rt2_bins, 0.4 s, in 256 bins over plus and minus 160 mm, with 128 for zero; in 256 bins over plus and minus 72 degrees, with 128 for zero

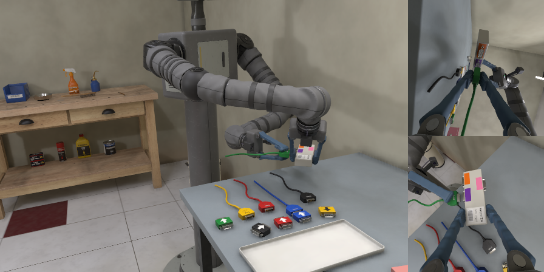R 613 -128 99, -33 47 -82, 87 48 -7, 51. L 520 -108 87, 99 -15 -1, 1 0 100, 14. Camera 1143 -1040 492, -70 65 -29, 69 72 -6

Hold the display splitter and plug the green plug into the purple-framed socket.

0 127 127 128 128 128 129 170 134 131 128 129 127 129 255
